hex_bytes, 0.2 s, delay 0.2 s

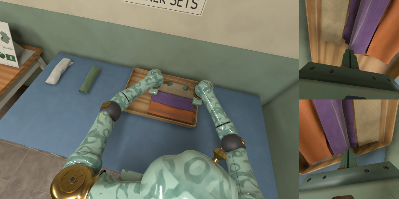R 325 807 507, 7 96 27, 21 -28 94, 2. L 77 801 572, 7 95 29, -21 30 -93, 2. Base. Camera 874, 4 85 53, 100 -5 0

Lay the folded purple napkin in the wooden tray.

7FE82A8787B5804802F8C7FA7DC87A8527EF805FF4800800800
